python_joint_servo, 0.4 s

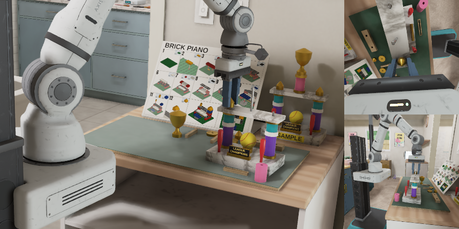R joints 23 24 107 0 49 -112, 522 -199 169, 1 0 -100, -100 4 -1, 29. Torso joints 485. Base. Camera -814 -917 568, 79 54 -28, 57 -82 5
arm.servo_j([0.410, 0.418, 1.867, 0.007, 0.850, -1.946])
arm.gripper.move(0.029)
torso.move(0.485)
base.move(0.000, 0.000, 0.000)

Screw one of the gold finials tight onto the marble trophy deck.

arm.servo_j([0.410, 0.416, 1.868, 0.007, 0.851, -2.924])
